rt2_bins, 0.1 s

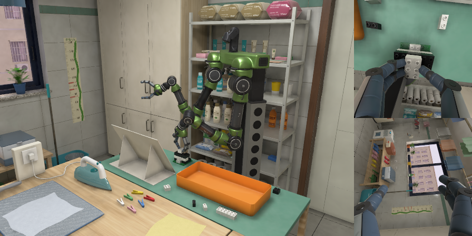R 608 -354 405, 97 -25 0, 0 0 100, 106, tips 0 -63 146, 12 61 147, -12 61 147. L 429 133 95, -4 5 -100, 58 -81 -6, 25, tips 0 20 144, 12 -22 147, -12 -22 146. Base. Camera 889 1830 840, -23 -93 -29, -97 25 0

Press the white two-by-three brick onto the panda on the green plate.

0 128 128 128 128 128 128 40 128 128 128 128 128 128 128 128 128 128 128 126 128 128 128 234 128 128 128 128 128 128 128 128 128 128 128 128
